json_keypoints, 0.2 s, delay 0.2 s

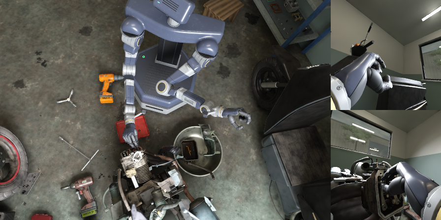R 616 -31 355, 70 57 -42, 61 -17 78, 5, tips 16 37 124, 24 57 125, 6 57 125, -10 40 58, -21 41 52. L 453 484 677, 66 75 4, 41 -32 -86, 12, tips 18 -28 106, 17 -66 108, 6 -43 74, -10 -40 66, -22 -39 60. Base. Camera 881 62 1641, -38 1 -92, -24 97 11
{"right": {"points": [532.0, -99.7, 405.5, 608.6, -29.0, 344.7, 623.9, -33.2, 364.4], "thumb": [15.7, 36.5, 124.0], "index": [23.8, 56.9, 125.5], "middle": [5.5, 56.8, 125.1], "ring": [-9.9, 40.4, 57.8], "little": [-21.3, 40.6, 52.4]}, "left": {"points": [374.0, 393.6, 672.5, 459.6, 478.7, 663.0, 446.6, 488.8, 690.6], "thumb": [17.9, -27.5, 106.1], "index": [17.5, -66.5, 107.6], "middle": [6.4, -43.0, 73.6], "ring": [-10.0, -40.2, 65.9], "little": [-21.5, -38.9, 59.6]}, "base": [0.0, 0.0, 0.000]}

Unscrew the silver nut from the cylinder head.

{"right": {"points": [532.8, -99.8, 406.6, 614.0, -34.3, 346.3, 619.3, -27.4, 364.4], "thumb": [17.1, 53.1, 118.2], "index": [22.1, 49.1, 122.3], "middle": [5.5, 49.4, 121.8], "ring": [-10.2, 41.2, 56.6], "little": [-21.1, 40.9, 51.9]}, "left": {"points": [374.0, 393.4, 672.7, 459.8, 478.3, 662.9, 446.5, 488.7, 691.1], "thumb": [17.8, -27.5, 106.0], "index": [17.4, -66.6, 107.6], "middle": [6.4, -43.9, 73.0], "ring": [-10.0, -40.1, 65.8], "little": [-21.6, -39.0, 60.0]}, "base": [0.0, 0.1, 0.000]}
